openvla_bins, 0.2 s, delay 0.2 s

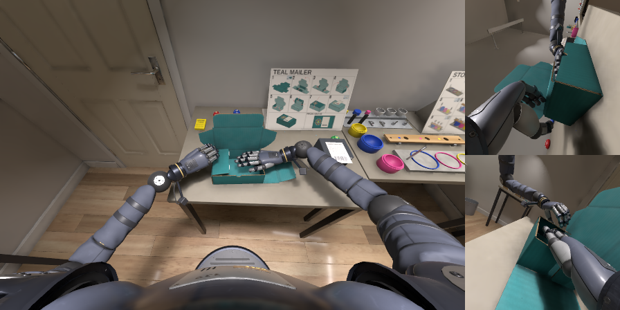R 101 80 699, -46 63 62, -89 -31 -34, 29, tips 55 104 74, 27 144 97, 4 153 101, -17 145 97, -40 123 85. L -92 8 661, 33 -28 90, -82 40 42, 43, tips 15 -17 124, 20 -75 125, 4 -76 125, -12 -77 122, -28 -79 109. Base. Head 0 53. Camera 606, 0 -61 -79

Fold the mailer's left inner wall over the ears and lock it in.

128 128 128 128 128 128 77 128 128 128 128 128 128 128 128 128 128 128 128 128 128 128 131 132 135 127 109 151 97 128 121 127 128 131 128 128 128 128 128 133 128 128 133 128 128 128 128 128 128
